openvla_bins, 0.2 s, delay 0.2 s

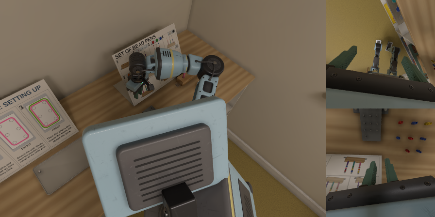R -124 -70 1018, -9 54 84, -52 69 -50, 22. L -183 427 538, -8 54 83, 5 -83 55, 110. Base. Camera 1741, 8 -55 -83

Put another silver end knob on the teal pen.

100 150 118 130 115 106 50 128 128 128 128 128 128 255 128 128 128
